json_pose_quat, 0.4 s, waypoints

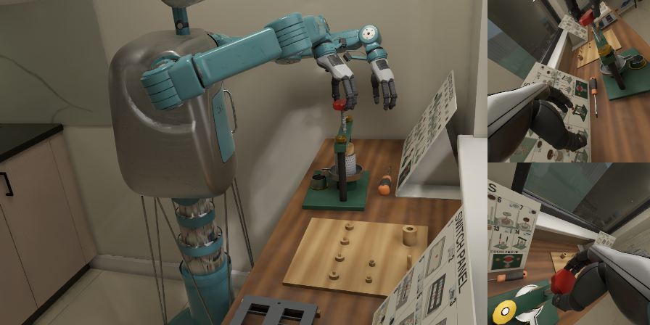R 474 14 281, 1 0 -100, 43 -90 1, 48, tips 16 15 124, 24 76 126, 6 78 125. L 615 233 203, 0 0 -100, -33 94 0, 58, tips 15 -10 125, 24 -83 125, 7 -83 126. Base. Camera 380 -1303 680, -14 91 -39, 99 10 -12
{"right": {"position": [0.474, 0.014, 0.281], "rotation": [0.002, 0.975, 0.222, 0.003], "gripper": 0.048, "thumb": [0.016, 0.015, 0.124], "index": [0.024, 0.076, 0.126], "middle": [0.006, 0.078, 0.125]}, "left": {"position": [0.615, 0.233, 0.203], "rotation": [0.000, 0.169, -0.986, 0.000], "gripper": 0.058, "thumb": [0.015, -0.010, 0.125], "index": [0.024, -0.083, 0.125], "middle": [0.007, -0.083, 0.126]}, "base": [0.000, 0.000, 0.000]}

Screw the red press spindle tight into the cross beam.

{"right": {"position": [0.478, 0.006, 0.280], "rotation": [0.001, 0.974, 0.225, 0.002], "gripper": 0.050, "thumb": [0.016, 0.014, 0.124], "index": [0.024, 0.078, 0.126], "middle": [0.006, 0.079, 0.125]}, "left": {"index": [0.024, -0.082, 0.125]}}
